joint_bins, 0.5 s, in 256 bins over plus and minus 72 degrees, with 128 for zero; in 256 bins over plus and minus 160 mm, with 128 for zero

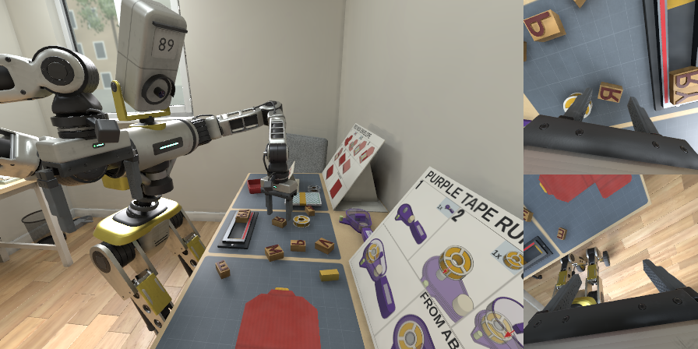R joints 13 117 17 128 -51 95 -139, 263 -310 261, 0 0 -100, 0 -100 0, 110. L joints 105 37 -116 110 -84 71 -33, 405 140 43, 0 0 -100, -98 22 0, 64. Torso joints 337. Base. Camera 658 -536 437, -39 86 -33, 91 40 -4

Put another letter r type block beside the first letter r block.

128 128 128 128 128 128 128 255 125 127 127 127 125 125 129 69 128 128 128 128
